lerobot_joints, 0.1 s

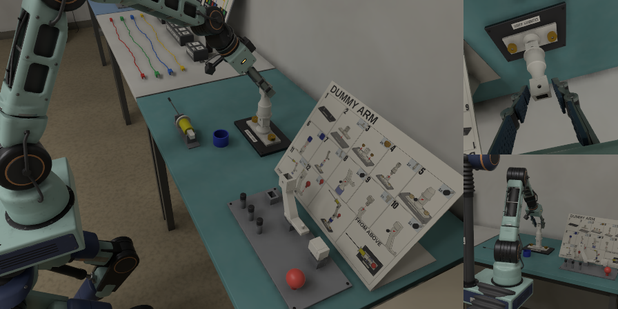R joints -17 24 -2 96 -20 24 31, 686 131 184, 62 0 -78, 0 100 0, 46. Torso joints 217. Base. Camera 203 -707 716, 32 70 -64, 91 -41 0
{"j1.pos": -16.9, "j2.pos": 23.9, "j3.pos": -2.3, "j4.pos": 95.6, "j5.pos": -20.2, "j6.pos": 24.3, "j7.pos": 30.6, "grip.pos": 34, "t1.pos": 216.6, "forward.pos": 0.0, "left.pos": 0.0, "turn_left.pos": 0.0}

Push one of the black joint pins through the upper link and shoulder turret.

{"j1.pos": -17.2, "j2.pos": 20.3, "j3.pos": -2.0, "j4.pos": 97.4, "j5.pos": -20.0, "j6.pos": 26.2, "j7.pos": 30.4, "grip.pos": 33, "t1.pos": 216.7, "forward.pos": 0.1, "left.pos": 0.1, "turn_left.pos": 0.0}
